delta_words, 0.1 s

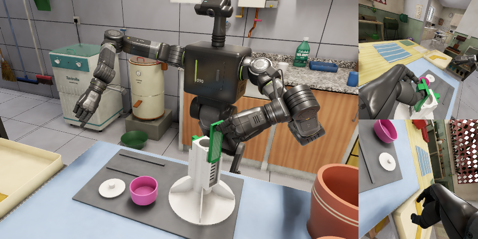R -385 498 872, -51 86 -5, 9 -1 -100, 20, tips 14 22 124, 16 71 125, 6 43 74, -10 40 66, -21 39 60. L 134 364 622, -49 64 59, 78 2 63, 6, tips 15 -32 124, 16 -59 125, 6 -45 62, -10 -42 56, -22 -42 51. Camera 712, 1 48 88, 100 -2 0

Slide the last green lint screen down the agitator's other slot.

R right 0 tipaway 0 close 1t500500500i500499500m500500500r500500500l500500500 L right 1 down 6 near 1 close 6t501483495i503517494m500500501r500500500l500500500
